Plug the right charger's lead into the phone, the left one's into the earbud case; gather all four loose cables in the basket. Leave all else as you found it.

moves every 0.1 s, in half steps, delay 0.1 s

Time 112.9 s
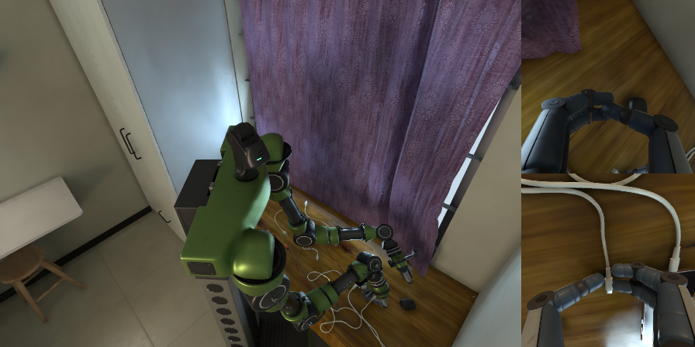C540 R595824398496600505437494577007t500487630i512512631m488511631e513768363 L636808412546585473495471404000t500501624i512498628m488498628e525769452

Rt500505500i500495500m500494499 Lt500504503i500497502m500497502
R498500499t500500499i500495500m500499499 Lt500504503i500497502m500497502
Rt500502498i500499499m500497498
R498502499t500508494i500496496m500493495
Rt500514491i500492494m500489493 Lt500499500i500501499m500501499
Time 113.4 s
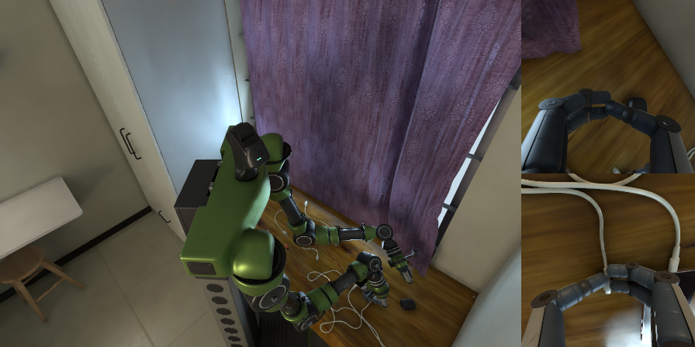C540 R595824398496600505437494577001t500490629i512507630m488509631e513768363 L636808412546585473495471404000t500505627i512495631m488495631e525769452

Rt500516488i500489493m500486491 Lt500492495i500507496m500507496
Lt500486490i500512492m500512492
R498502499t500513491i500492495m500488493 Lt500488491
Rt500511493i500493497m500489494 Lt500494496i500506496m500506496
Rt500512492i500493496m500489493 Lt500499499i500502499m500502499
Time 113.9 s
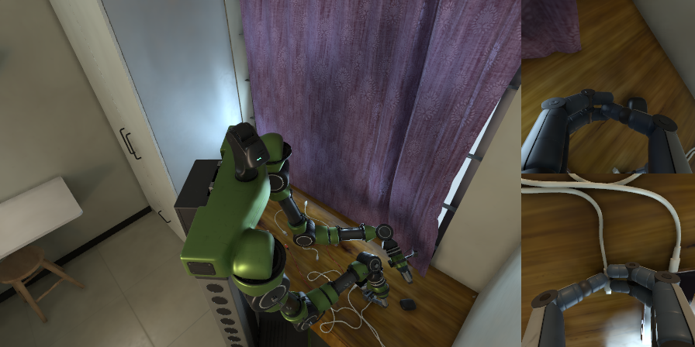C540 R595824398496600505437494577000t500491629i512507630m488509631e513768363 L636808412546585473495471404000t500501624i512498628m488498628e525769452

R498500499t500514490i500492495m500488492 Lt500503502i500499501m500499501
Rt500515489i500490494m500486491 Lt500505503i500497502m500497502
Rt500516489
hold
R498502499 Lt500501501
Lt500495497i500504497m500504497
Lt500489492i500509494m500509494
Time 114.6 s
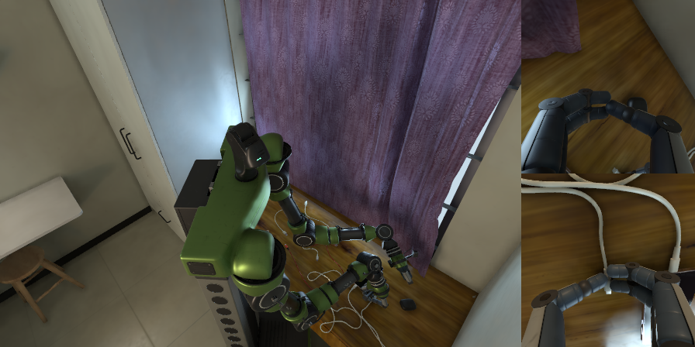C540 R595824398496600505437494577000t500491629i512507630m488509631e513768363 L636808412546585473495471404000t500506627i512495631m488495631e525769452

Lt500486489i500512492m500512492
Lt500491494i500508495m500508495
Lt500497498i500504498m500504498
R498500499 Lt500501501i500500501m500500501
R498492499 L502498494499500502500t500504503i500497502m500497502
R498480499 L503498488497500503500t500504502
R501462496500506500500t500514491i500492496m500487492 L508496477494502507500t500503502
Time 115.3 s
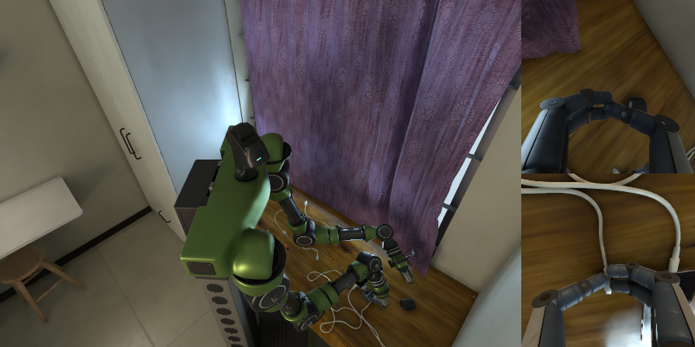C540 R595824398496600505437494577000t500491629i512507630m488509631e513768363 L637808412545585472495471404000t500504626i512496630m488496630e526769452

R505446495500514500500t500512492i500494497m500489493 L514496464493504511500
R513442491500528500500 L521496452490506516500t500501501
R522446487500542500500 L528498439487506519500t500496497i500504498m500504498
R532464481500556500500 L532504434486506521500t500489492i500509494m500509494
R539480477500568500500 L533508430487504519500t500486489i500512492m500512492
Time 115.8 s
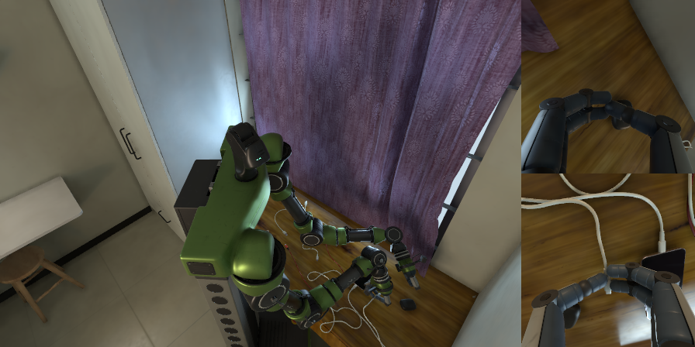C540 R598814397497600505451494587000t500491629i512507630m488509631e516766364 L640808403536587465496464407000t500504626i512496630m488496630e534766450

R540498475500568500500 L527514437488504515500t500491494i500507495m500507495
R542510476500560500500 L523516446491504512500t500497498i500503498m500503498
R537522477500544500500 L515518458494502509500t500501501i500500501m500500501
R534526480500530500500 L512518470t500505503i500497502m500497502
R525526484 L505514481i500497502m500497502
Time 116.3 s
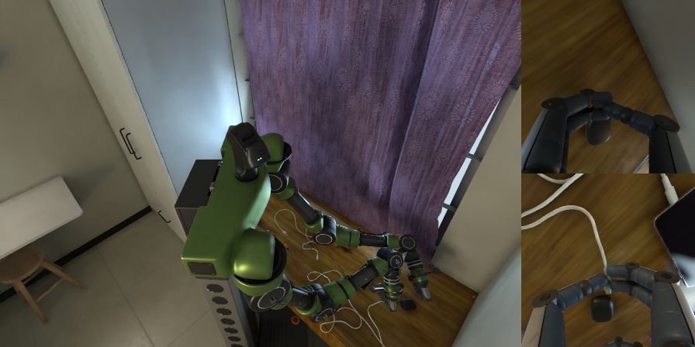C540 R606815392499600506490494599000t500491629i512507630m488509631e527761367 L646812391526587458497458409000t500503625i512497630m488497630e546759446

R518520488 L503510488i500498501m500498501
R508512494500502500500 L500504494
R503504497 Lt500499500i500501499m500501499
Lt500492495i500507496m500507496
L498500499t500486490i500512492m500512492
